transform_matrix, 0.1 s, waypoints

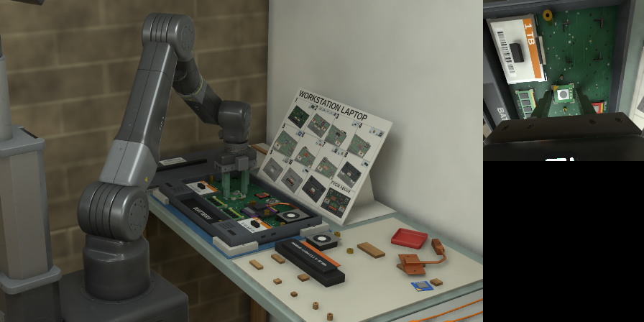R 556 218 30, 0 0 -100, 99 -13 0, 47. Base. Camera -621 -1328 827, 58 74 -34, 79 -61 1
matrix: 0.129 0.992 -0.002 0.556 0.992 -0.129 0.001 0.218 0.001 -0.002 -1.000 0.030; gripper: 0.047
base: 0.000 0.000 0.000

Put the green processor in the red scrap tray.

matrix: 0.129 0.992 -0.001 0.556 0.992 -0.129 0.001 0.218 0.001 -0.002 -1.000 0.030; gripper: 0.032
